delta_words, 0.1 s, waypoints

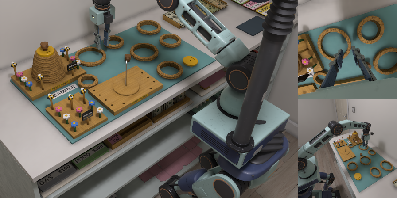R -161 940 1410, -4 100 4, 74 0 68, 32. Base. Camera 1021, 3 67 74, 100 -5 0

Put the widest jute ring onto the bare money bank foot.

R left 5 down 21 away 28 tipaway 1 B500500500
